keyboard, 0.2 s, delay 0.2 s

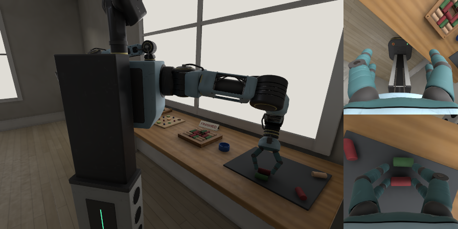R 391 442 658, -27 87 -42, -85 -1 52, 45, tips 19 -31 131, 19 31 131, -19 31 131, -19 -31 131. L -117 161 997, 0 100 0, 98 0 -21, 112, tips 19 66 131, 19 -66 131, -19 -66 131, -19 66 131. Base. Camera 1283, 0 29 96, 100 0 0

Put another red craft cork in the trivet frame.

R> r16 w2
